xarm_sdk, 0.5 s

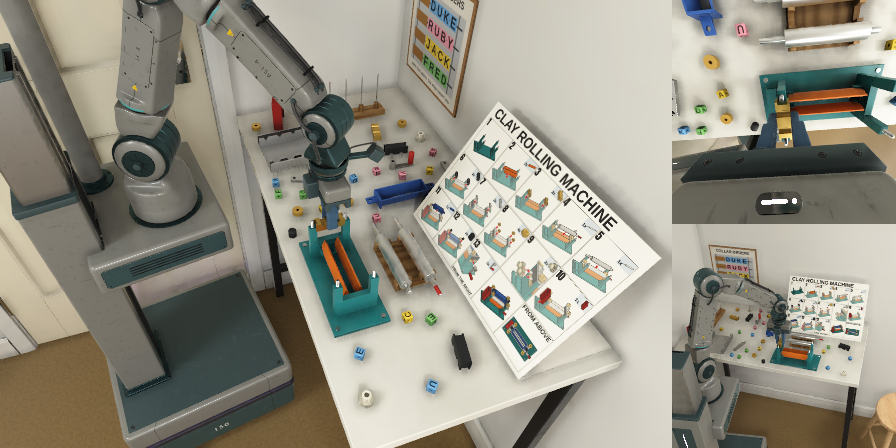R 328 -313 104, 1 -1 -100, -15 -99 0, 19. Camera 25 -932 796, 32 62 -72, 89 -46 0
arm.set_servo_cartesian([327.8, -313.4, 103.7, 179.7, -0.3, -8.4])
arm.set_gripper_position(144)

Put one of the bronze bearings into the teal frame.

arm.set_servo_cartesian([327.4, -313.2, 92.6, 179.7, -0.3, -8.4])
arm.set_gripper_position(0)
